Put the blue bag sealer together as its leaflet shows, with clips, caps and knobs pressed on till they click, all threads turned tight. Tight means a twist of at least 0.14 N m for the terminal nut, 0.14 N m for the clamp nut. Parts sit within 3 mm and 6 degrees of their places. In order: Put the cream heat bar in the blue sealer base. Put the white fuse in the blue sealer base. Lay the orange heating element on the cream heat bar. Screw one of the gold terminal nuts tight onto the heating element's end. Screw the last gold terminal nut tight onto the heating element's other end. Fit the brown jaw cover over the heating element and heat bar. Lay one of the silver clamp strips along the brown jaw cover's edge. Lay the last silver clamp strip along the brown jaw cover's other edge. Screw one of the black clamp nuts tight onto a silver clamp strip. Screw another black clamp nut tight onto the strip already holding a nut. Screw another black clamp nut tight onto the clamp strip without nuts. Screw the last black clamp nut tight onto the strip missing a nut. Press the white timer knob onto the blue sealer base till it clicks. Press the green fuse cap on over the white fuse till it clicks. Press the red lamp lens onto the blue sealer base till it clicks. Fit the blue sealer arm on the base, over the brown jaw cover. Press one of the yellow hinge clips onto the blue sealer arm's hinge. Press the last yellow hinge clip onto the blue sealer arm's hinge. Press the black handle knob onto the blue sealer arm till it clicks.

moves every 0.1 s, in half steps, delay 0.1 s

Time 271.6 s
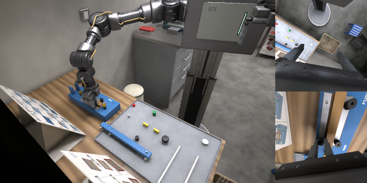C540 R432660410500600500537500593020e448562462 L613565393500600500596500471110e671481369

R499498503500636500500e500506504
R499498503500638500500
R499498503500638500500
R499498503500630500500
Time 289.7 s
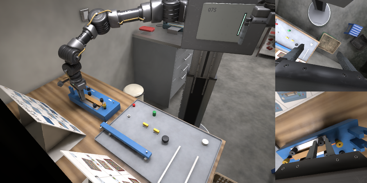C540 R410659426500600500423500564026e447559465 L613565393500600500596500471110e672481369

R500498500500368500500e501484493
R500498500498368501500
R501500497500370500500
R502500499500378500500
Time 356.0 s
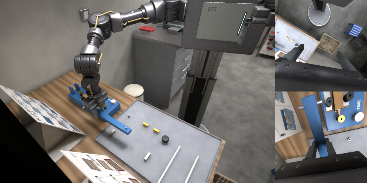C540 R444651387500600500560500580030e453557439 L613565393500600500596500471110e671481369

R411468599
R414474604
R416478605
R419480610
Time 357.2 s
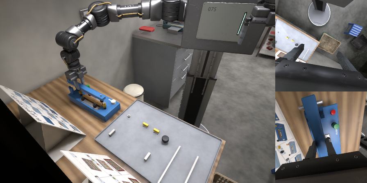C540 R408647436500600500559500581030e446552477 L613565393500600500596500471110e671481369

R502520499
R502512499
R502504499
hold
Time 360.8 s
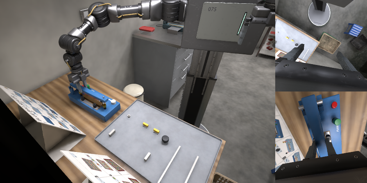C540 R412650434502600496558502581030e446554478 L613565393500600500596500471110e671481369

R502506499
R503508501
R501508502
R501508502
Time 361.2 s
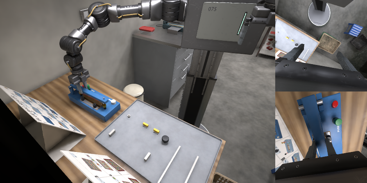C540 R412652433502600496558502581030e446553477 L613565393500600500596500471110e671481369

R500508500
R502508499
R502508499
R501508502
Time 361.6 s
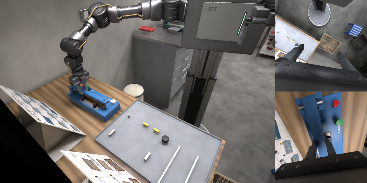C540 R412654433502600496558502581030e446554476 L613565393500600500596500471110e671481369

hold
hold
R502500499
hold
hold
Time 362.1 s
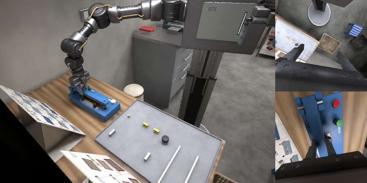C540 R412655434502600497558502581030e446555476 L613565393500600500596500471110e671481369

R502500499499500498511
hold
hold
hold
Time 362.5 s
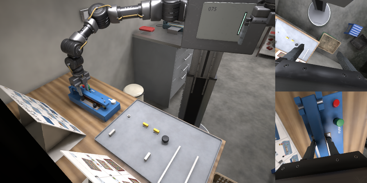C540 R412655433502600497558501581041e446555476 L613565393500600500596500471110e671481369

hold
hold
R500486500
R500474500
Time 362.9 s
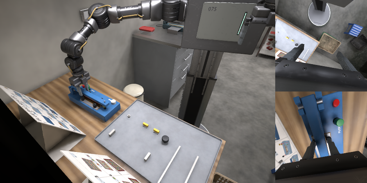C540 R412655433503600496558501581041e446555476 L613565393500600500596500471110e671481369

R500460500
R506458499500500500486
R532460493
R565470483
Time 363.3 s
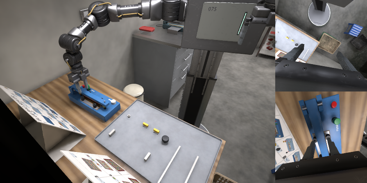C540 R413648433502600496558502581041e446553478 L613565393500600500596500471110e671481369

R604484472
R628496460503500501500
R640506454503502501500
R645512445
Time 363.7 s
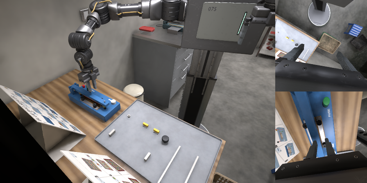C540 R431645428501600497558502581027e446551483 L613565393500600500596500471110e671481369

R643518441e497506441
R641522438502500499500e500506420
R636524436
R634526432502502499500
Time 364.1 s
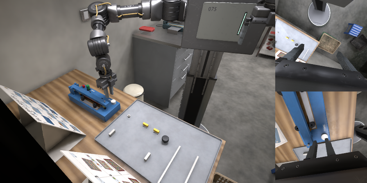C540 R458649416501600498559501581027e446552473 L613565393500600500596500471110e671481369

R631530427
R627534424502502499500
R624538422e544534361
R620544419503500501500e555536360
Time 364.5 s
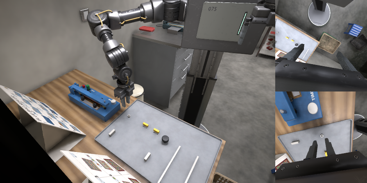C540 R482655403501600499560500580027e449557451 L613565393500600500596500471110e671481369

R608548421e565540371
R600552427e568542387
R573552445500502500500e558540419
R546548463e541536452
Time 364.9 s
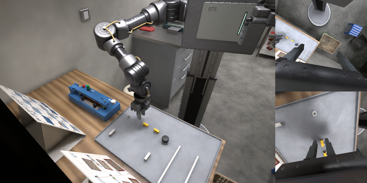C540 R502664388500600500560500580027e460565427 L613565393500600500596500471110e671481369

R519532484
R506514495
hold
hold
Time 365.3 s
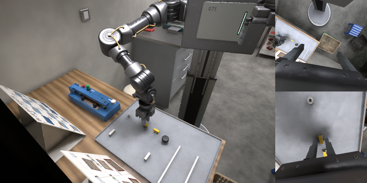C540 R506669385500600500560500580027e466570420 L613565393500600500596500471110e671481369

hold
R500506500500498500500
R500514500
R498524501
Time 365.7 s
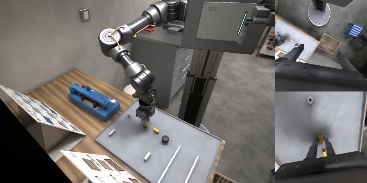C540 R506670385500600500560500580027e466570420 L613565393500600500596500471110e671481369

R498528501
R500522500
hold
hold
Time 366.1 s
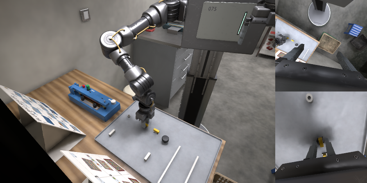C540 R506674385500600500560500580027e467573420 L613565393500600500596500471110e671481369

R501500502498500501474
hold
hold
hold
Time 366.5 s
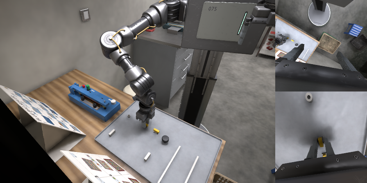C540 R506674385500600499560501580017e467573420 L613565393500600500596500471110e671481369

hold
R500500500
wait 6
R500492500
R496480502
R481460512
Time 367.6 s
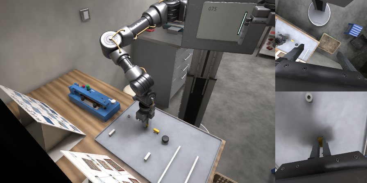C540 R506674385500600499560500580011e467573420 L613565393500600500596500471110e671481369

R461448529
R429442550
R405444568502498499500
R389450577e435446611
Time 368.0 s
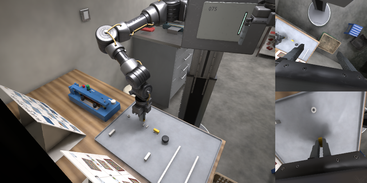C540 R499666390500600499560501580011e461567427 L613565393500600500596500471110e671481368

R381456580
R380462577
R379464575
R377466571
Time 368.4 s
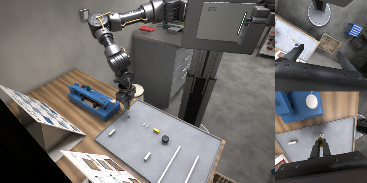C540 R478657404501600500559500581011e450558449 L613565393500600500596500471110e671481369

R372470571
R371472568
R367474565
R368476562
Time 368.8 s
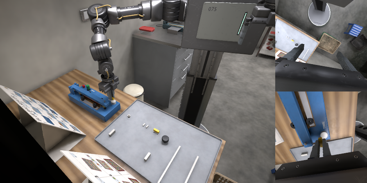C540 R454651417501600500559500581011e446554471 L613565393500600500596500471110e671481369

R365476562
R365478557499498503500
R364480555
R363484554e498494492
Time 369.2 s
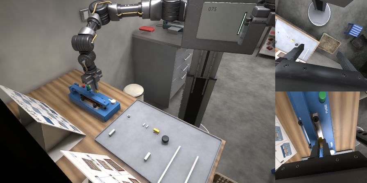C540 R429647429501600500559500581011e446552481 L613565393500600500596500471110e671481369

R362488550e498494465
R365492544
R378498537
R399504531
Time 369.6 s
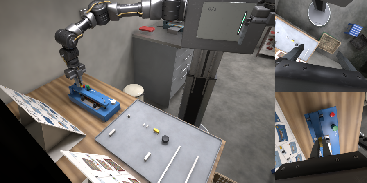C540 R404644439501600499558500581011e446551476 L613565393500600500596500471110e671481369

R421514522e515550383
R454518510e517550410
R479518499e512536449
R495514498e504518482
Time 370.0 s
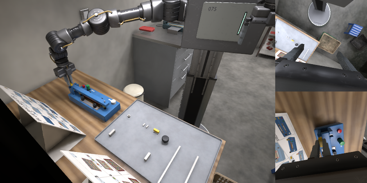C540 R389646444501600499558500581011e448559457 L613565393500600500596500471110e671481369

hold
hold
hold
hold
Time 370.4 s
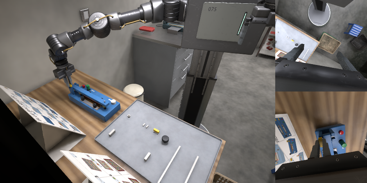C540 R388648444500600499558500581011e449561455 L613565393500600500596500471110e671481369

hold
R502500499
hold
hold
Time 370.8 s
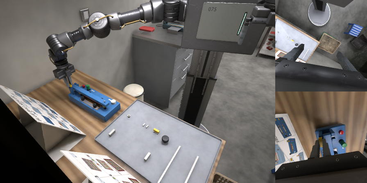C540 R388648444500600500558500581011e449561455 L613565393500600500596500471110e671481369

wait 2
R500500500
R500502500
R499504503
R499508503
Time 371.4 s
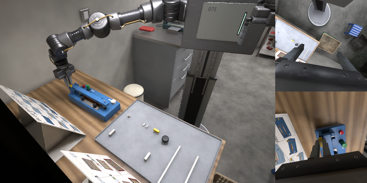C540 R388648444500600500558500581011e449561455 L613565393500600500596500471110e671481369

R501510502
hold
hold
hold
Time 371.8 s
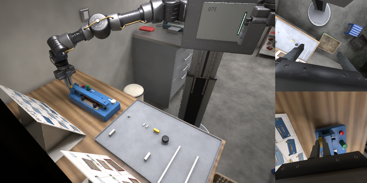C540 R388650444500600500558500581011e449562455 L613565393500600500596500471110e671481369

R500502500
R500506500
R500508500
R500512500
R500516500502500499500
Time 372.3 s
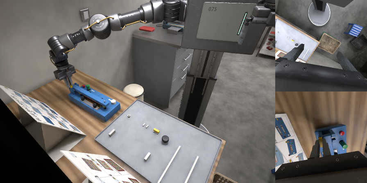C540 R388650444500600499558501581011e449563455 L613565393500600500596500471110e671481369

R500518500
hold
hold
R502512499
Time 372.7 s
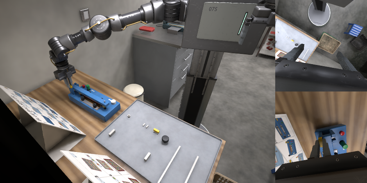C540 R388650444500600500559501581011e449564454 L614565393500600500596500471110e671481369

R502506499
R502500499
R502496499
hold
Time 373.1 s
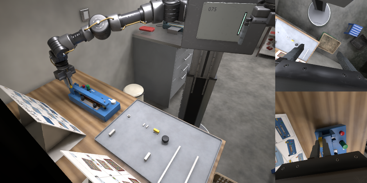C540 R388650444500600500558500581011e449563454 L613565393500600500596500471110e671481369

R502494499
hold
hold
R500496500
R500498500500500500510
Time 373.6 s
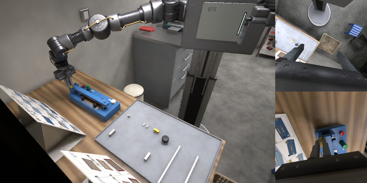C540 R388650444500600500558500581011e449563455 L613565393500600500596500471110e671481369

hold
hold
hold
hold
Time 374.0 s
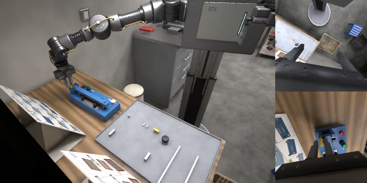C540 R388650444500600500558500581021e449563454 L613565393500600500596500471110e671481369

hold
R503500501
hold
hold
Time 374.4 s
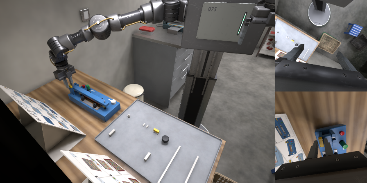C540 R388650444500600500558500581021e449563454 L613565393500600500596500471110e671481369

hold
R500488500
R504478498500500500505
R523468493
R549466486
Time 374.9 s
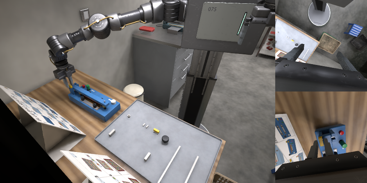C540 R388648444500600500558500581021e449561455 L613565393500600500596500471110e671481369

R575468475500500500500
R596474467
R612486459
R626496452
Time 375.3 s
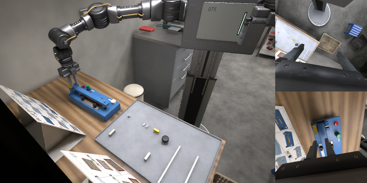C540 R400643440500600500558500581026e446553473 L613565393500600500596500471110e671481369

R633506448
R635510447499502498500
R634514446
R633516444
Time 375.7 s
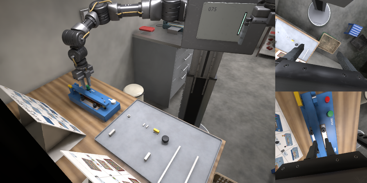C540 R423642430499600500558501581026e446551482 L613565393500600500596500471110e671481369

R632518442e497506450
R633520439e499506436
R629520437
R628522435501502497500
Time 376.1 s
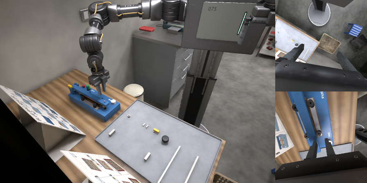C540 R447645419499600500559501581026e446552475 L613565393500600500596500471110e671481369

R628524433
R625526432
R623526433e526528388
R621528430e537526378
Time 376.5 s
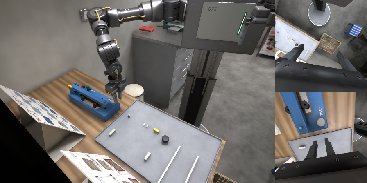C540 R470650407499600500560500580026e448557457 L613565393500600500596500471110e671481369

R620530428
R618532427
R615534426
R614538424
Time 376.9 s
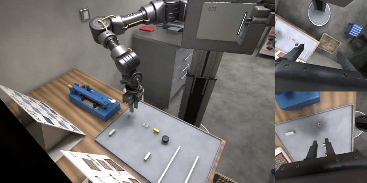C540 R492655394500600500560500580026e456562435 L613565393500600500596500471110e671481369

R607542428
R596544433e580536410
R576546446500502500500e568532432
R553544462
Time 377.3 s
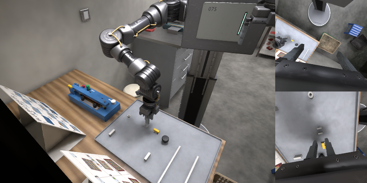C540 R512663380500600500560500580026e470570415 L613565393500600500596500471110e671481369

R528534479
R512518492
hold
hold
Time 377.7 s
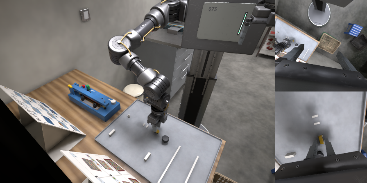C540 R520670374500600501561500580026e477575409 L613565393500600500596500471110e671481369

hold
R502506499500498500500
R502514499
R501524502
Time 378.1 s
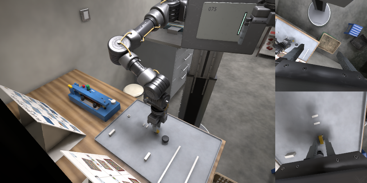C540 R520670374500600500560500580026e477575409 L613565393500600500596500471110e671481369

R499528503
R498522501
hold
hold
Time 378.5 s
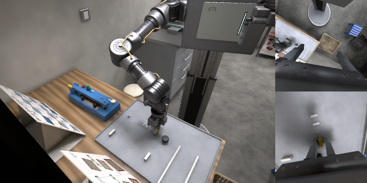C540 R520674375500600501560500580026e478578409 L613565393500600500596500471110e671481369

R501500502498498501474
hold
hold
R500500500
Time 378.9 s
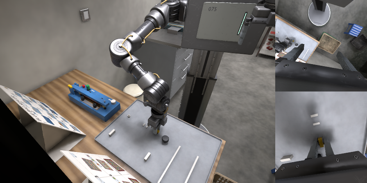C540 R520675375500600500559500581014e478578409 L613565393500600500596500471110e671481369

hold
hold
R500490500
R496480502
R481462512
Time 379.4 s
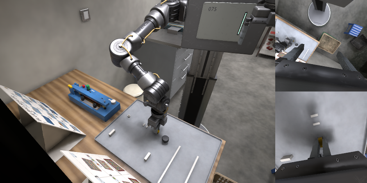C540 R520674375500600500559500581011e478578409 L613565393500600500596500471110e671481369

R457450526
R425444547
R399448562e416450583
R382454573
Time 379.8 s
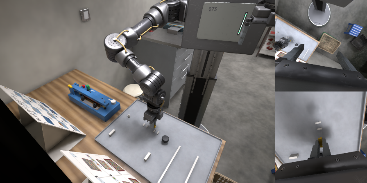C540 R513666379499600499559501581011e471572415 L613565393500600500596500471110e671481369

R378458578502500499500
R378464578
R377466576
R377468576
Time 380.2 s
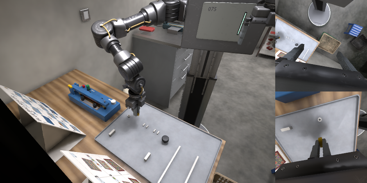C540 R490658393500600500559500581011e456564435 L613565393500600500596500471110e671481369

R375470577
R376474578e469464621
R373476578e479466609
R373476578
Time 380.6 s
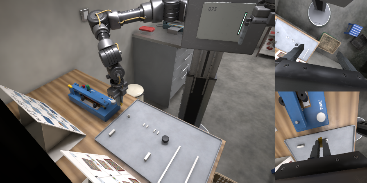C540 R467652407500600500559500581011e448557458 L613565393500600500596500471110e671481369

R375478577
R373480578
R374482579
R373482580
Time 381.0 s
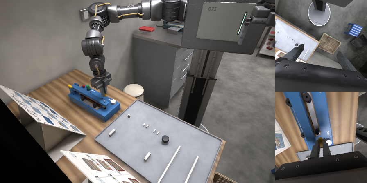C540 R444648422500600500559500581011e446553476 L613565393500600500596500471110e671481369

R373484578
R372486579501498502500
R373490578
R377494576
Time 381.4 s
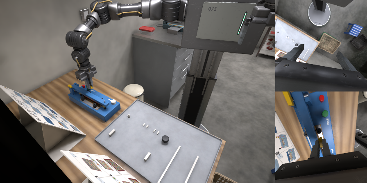C540 R420645437501600500559500581011e446552485 L613565393500600500596500471110e671481369

R385498569
R405506557
R434514538
R465518520
